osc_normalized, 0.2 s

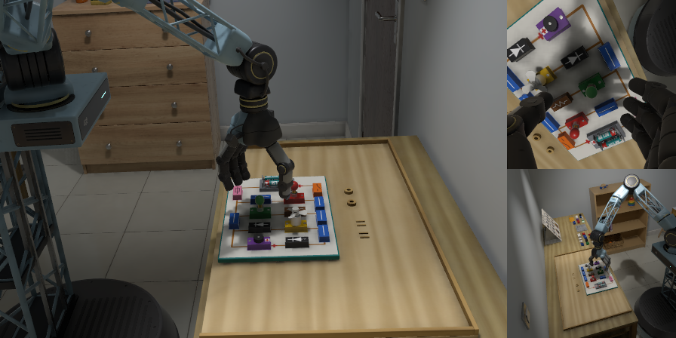R 580 -207 110, 0 0 -100, -80 60 0, 103, tips 0 -69 176, 30 61 178, 0 58 178, -30 58 178. Base. Camera 578 -1379 708, -1 90 -43, 100 -2 -6

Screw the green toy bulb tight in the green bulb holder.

[0.000, 0.000, 0.000, 0.000, 0.000, 0.173, -0.11, 0.000, 0.034, -0.001, 0.000, -0.046, 0.000, 0.000, -0.043, 0.000, 0.000, -0.043, 0.000, 0.000, 0.000, 0.000]
